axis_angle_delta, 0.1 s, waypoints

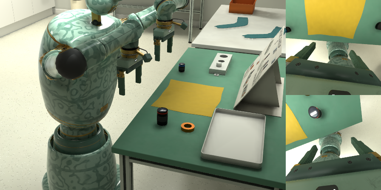R 388 -140 168, 0 0 -100, 0 -100 0, 110. L 378 165 194, 0 0 -100, 0 -100 0, 110. Base. Camera 1036 -1226 756, -43 79 -44, 88 48 0

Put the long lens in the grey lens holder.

right position: -0.1 0.0 0.1; rotation: -0.27 -0.96 0.01 0.1
left position: -0.1 0.0 0.0; rotation: -0.32 -0.95 0.01 0.1
base: 1.8 -2.3 1.5
